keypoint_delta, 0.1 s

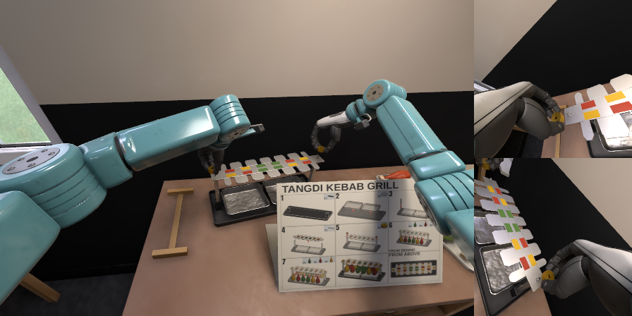R 289 352 541, 1 100 0, -64 1 77, 16, tips 16 31 124, 23 63 125, 6 62 125. L -71 351 428, 0 100 -1, 64 0 -77, 16, tips 15 -32 124, 24 -62 125, 6 -63 125. Base. Head -6 36. Camera 562, 0 59 81, 100 0 0

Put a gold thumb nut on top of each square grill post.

R501499499489501513508500490t501512496i499494498m500493497 L501500514492500515508500490t501486496i499508497m500506498 B500500500
